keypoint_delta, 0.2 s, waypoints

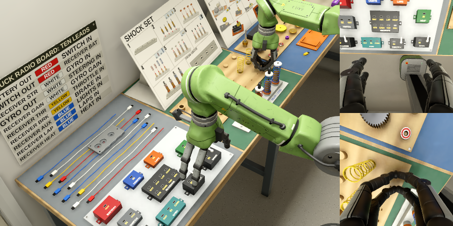R 283 884 1164, 0 100 0, 96 0 -28, 1, tips 19 -9 146, 18 8 146, -18 4 145, -18 -5 145. L 28 758 616, 0 100 0, 61 0 79, 126, tips 18 74 147, 18 -74 147, -18 -74 147, -18 74 147. Base. Camera 910, -6 69 72, 100 8 0

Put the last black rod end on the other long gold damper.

R500484500505500499496500501t500520489i500470481m500473482r500528482 B500500500
